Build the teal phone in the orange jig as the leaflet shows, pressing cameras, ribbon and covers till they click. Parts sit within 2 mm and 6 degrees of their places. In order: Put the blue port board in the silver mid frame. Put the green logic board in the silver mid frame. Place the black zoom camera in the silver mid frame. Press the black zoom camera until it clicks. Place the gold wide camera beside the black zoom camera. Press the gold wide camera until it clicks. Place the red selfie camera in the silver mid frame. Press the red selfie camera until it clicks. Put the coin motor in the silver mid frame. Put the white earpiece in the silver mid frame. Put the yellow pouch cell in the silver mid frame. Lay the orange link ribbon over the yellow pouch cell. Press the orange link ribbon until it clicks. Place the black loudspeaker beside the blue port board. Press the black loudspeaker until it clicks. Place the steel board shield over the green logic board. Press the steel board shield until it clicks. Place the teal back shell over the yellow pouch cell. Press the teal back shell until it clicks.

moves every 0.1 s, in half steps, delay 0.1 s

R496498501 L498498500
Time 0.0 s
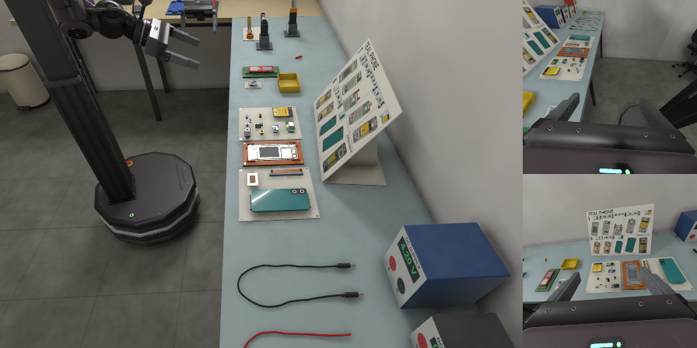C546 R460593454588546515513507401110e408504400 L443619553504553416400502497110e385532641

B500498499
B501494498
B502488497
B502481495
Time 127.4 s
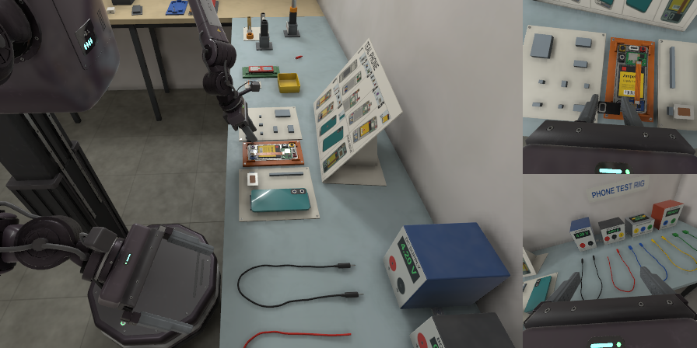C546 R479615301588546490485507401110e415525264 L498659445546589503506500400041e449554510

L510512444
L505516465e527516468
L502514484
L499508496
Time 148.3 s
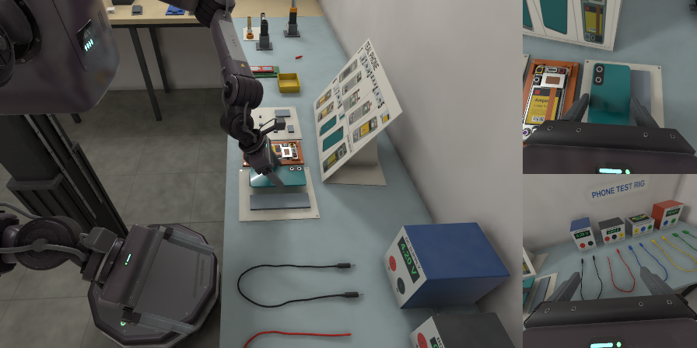C546 R479615301588546490485507401110e415525264 L516659405552585502504500400075e469568476

L490500595
L491504590
L492508582
L494512564
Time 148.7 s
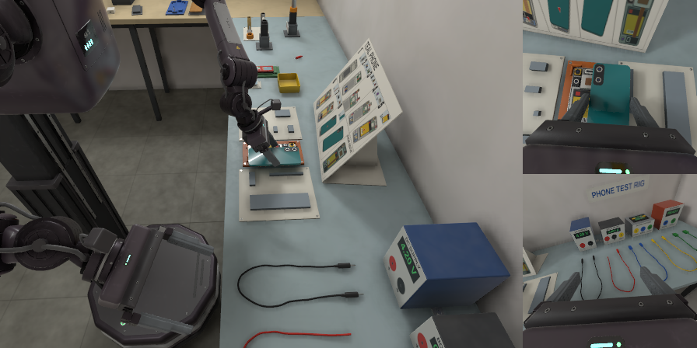C546 R479615301588546490485508401110e415525264 L514659426552586502504500400075e463561493

L494514543
L497512521
L497508509
hold
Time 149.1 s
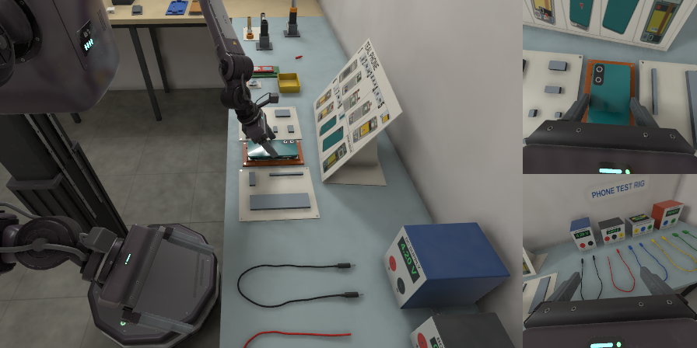C546 R479615301588546490485507401110e415525264 L513662436552586502504500400075e459559499

hold
hold
L498502502
L498504500
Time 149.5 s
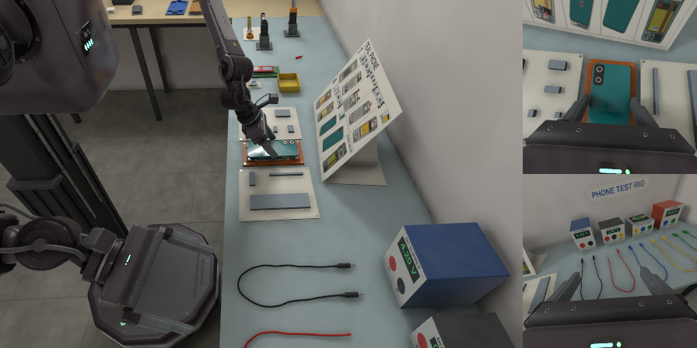C546 R479615301588546490485507401110e415525264 L513662437552585502504500400075e459559499

L498506500
L498508502
L498506502
L498504500e507496493
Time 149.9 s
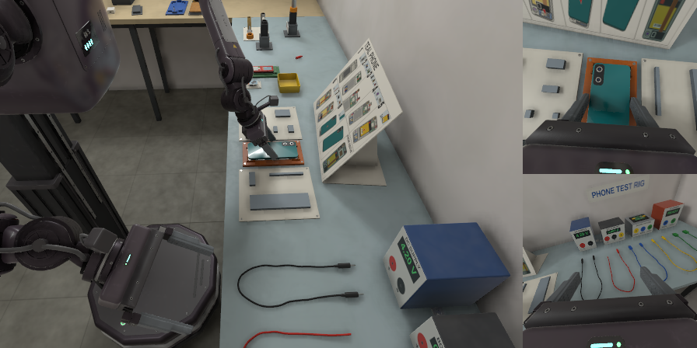C546 R479615301588546490485508401110e415525264 L513664437552586502504500400075e459560498

Le505496495
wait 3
L498500502500500500510
L498500502500500500504
hold
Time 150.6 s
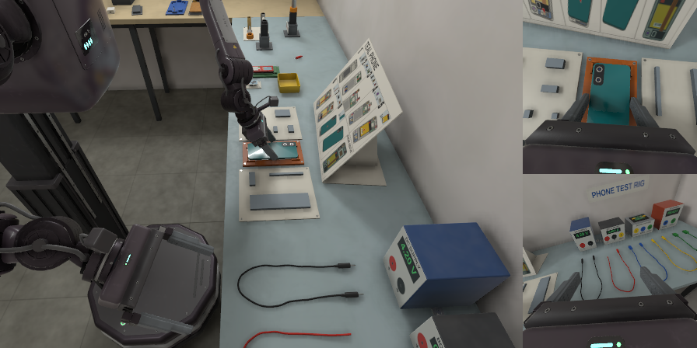C546 R479615301588546490485508401110e415525264 L513664436552585502504500400075e460559498

hold
hold
L498498500500500500497
hold
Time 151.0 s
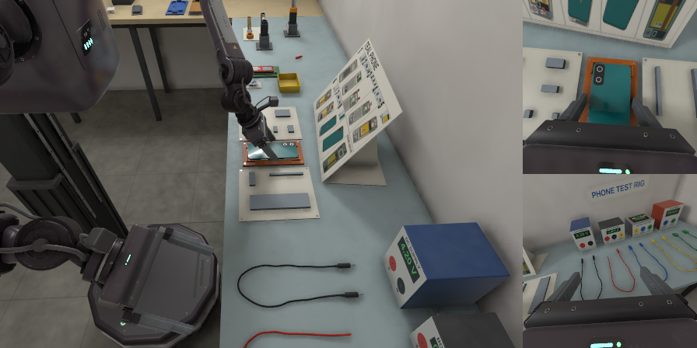C546 R479615301588546490485508401110e415525264 L513665437552586502504500400079e460559498

hold
L498496500
L498490502500500500497
L500488502
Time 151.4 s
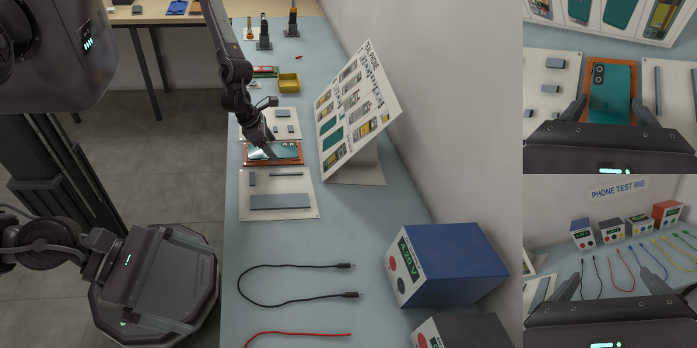C546 R479615301588546490485508401110e415525264 L513664436552586502504500400082e460559498

L500490502
hold
L498498502
hold
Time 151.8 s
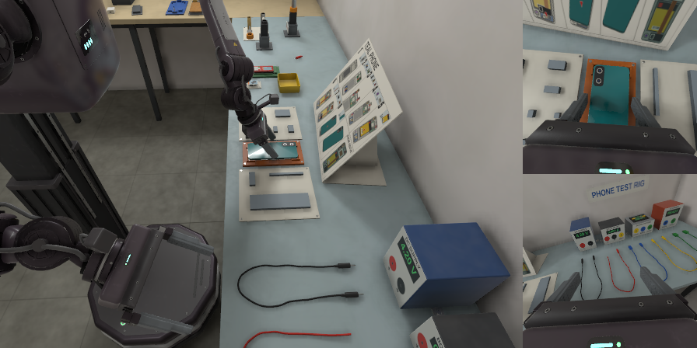C546 R479615301588546490485508401110e415525264 L513663436552586503504500400079e460559498

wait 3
L498498502500500500466
hold
hold
L498500500
hold
hold
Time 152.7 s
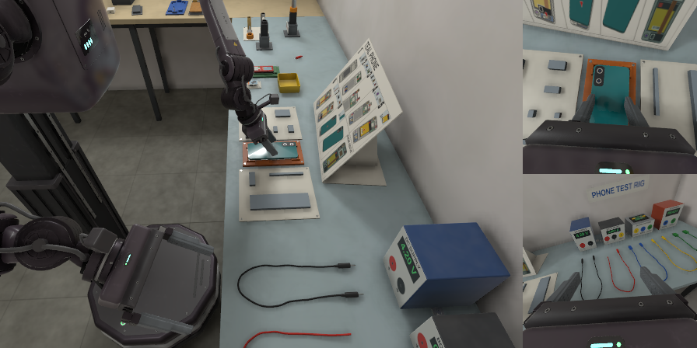C546 R479615301588546490485508401110e415525264 L513663436551586503504500400047e460559498

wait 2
L498500502
L500504502
L500512502
L500522502
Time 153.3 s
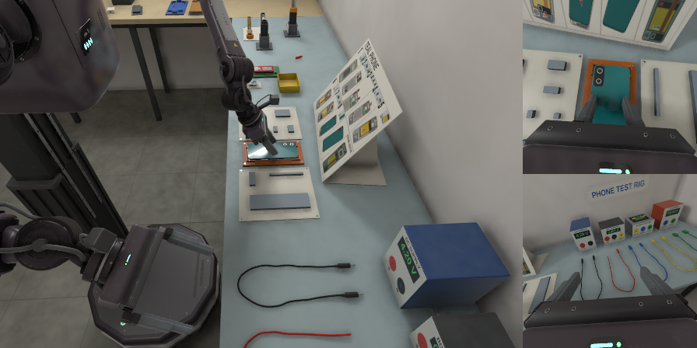C546 R479615301588546490485508401110e415525264 L514663437552586503504500400045e460559498

L498526500
L496534503
L498536502
hold
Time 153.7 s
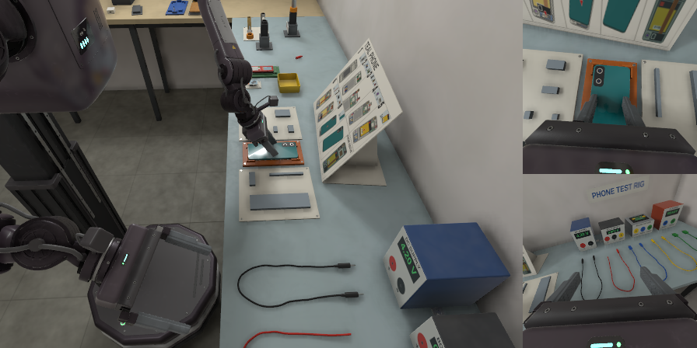C546 R478614301589545490485508401110e415525264 L514664437553584503505500400045e460560497

L496526503
L496510503
L498502502
L498502500
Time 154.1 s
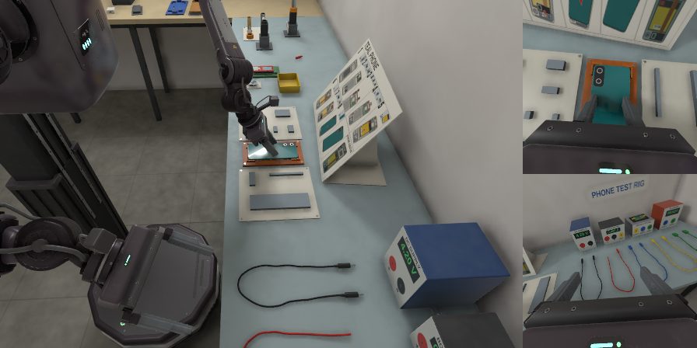C546 R479615301588546490485508401110e415525264 L514664437552585503504500400045e460560498

hold
L496502501
hold
L496498501500500500540
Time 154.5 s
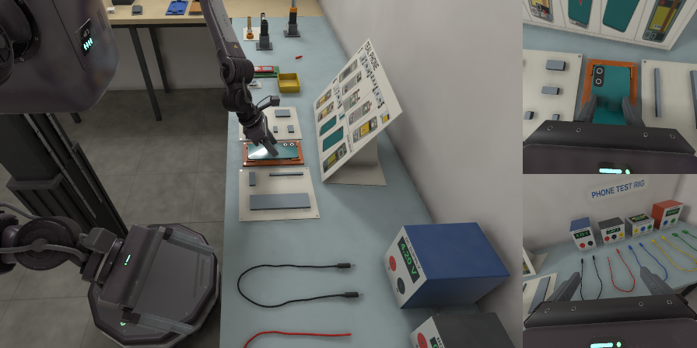C546 R479615301588546490485507401110e415525264 L514664436552586503504500400045e460559498

L496490501500500500540
L492478503500500500540
L483466507500500500540
L463456512498500500540
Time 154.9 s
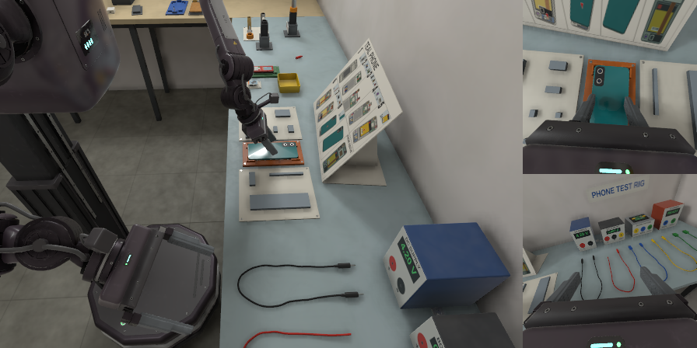C546 R479615301588546490485508401110e415525264 L513661437552586503504501400060e459558499

L442450515498500500540
L428452521500500500529e466474540
L422456522500500502500e465472538
L424460520e461478534
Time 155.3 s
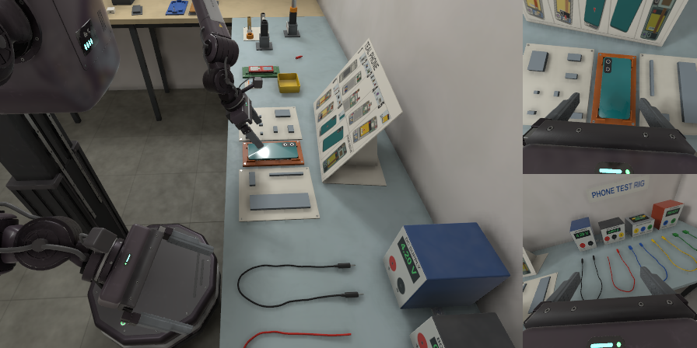C546 R479615301588546490485508401110e415525264 L500650440551586502504500400110e453553507

L428466519
L438474518
L453480513500498502500
L471488508
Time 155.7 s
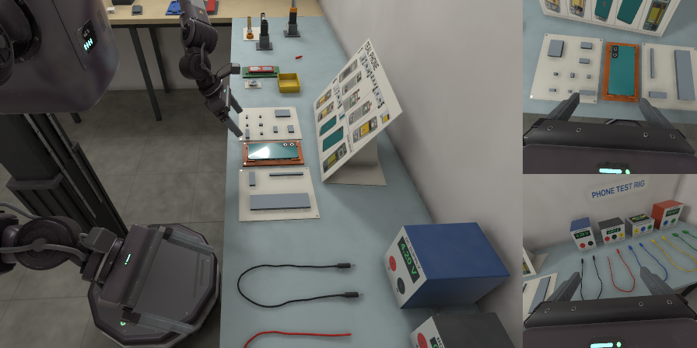C546 R479615301588546490485508401110e415525264 L485643444550586502505500400110e443549515

L485494506
L492498503
hold
hold
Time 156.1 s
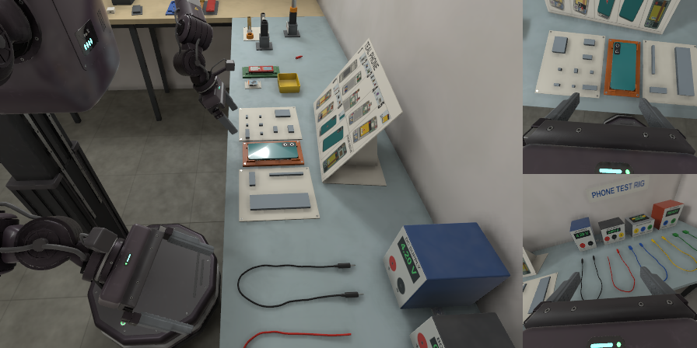C546 R479615301588546490485507401110e415525264 L482642445550587502505500400110e440548516

hold
hold
hold
hold
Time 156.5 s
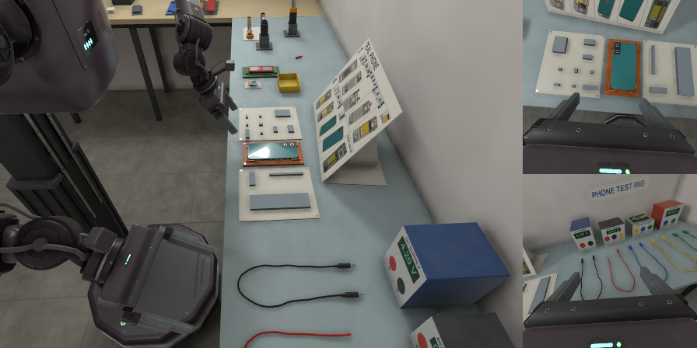C546 R479615301588546490485507401110e415525264 L482642445550587503505500400110e440548516

hold
hold
hold
hold
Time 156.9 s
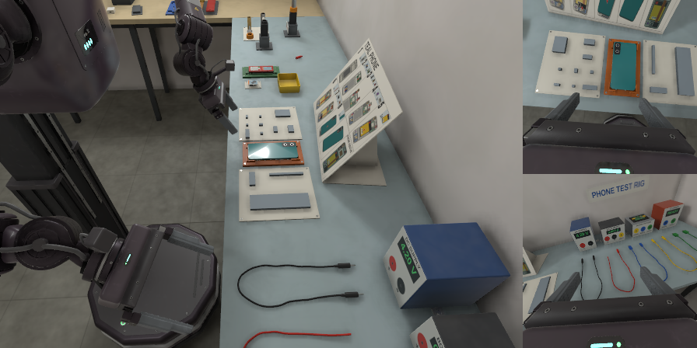C546 R479615301588546490485507401110e415525264 L482642445550587503505500400110e440548516

done
